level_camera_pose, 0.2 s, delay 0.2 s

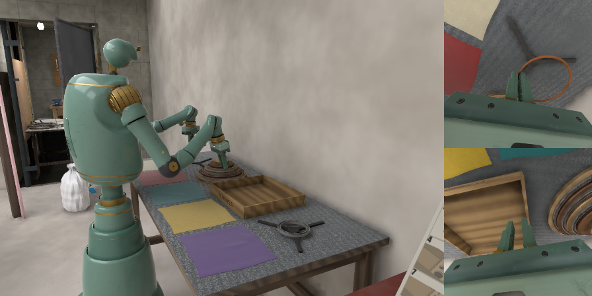R 6 400 1417, 23 97 11, -47 1 88, 16. L -198 407 1921, 0 100 0, 77 0 64, 4. Base. Camera 540, 0 22 98, 100 1 0
R502600604523597511453501588016 L450602730500600500577500564004 B500500500

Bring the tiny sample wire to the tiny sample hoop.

L450602730500600500577500564000 B500498499
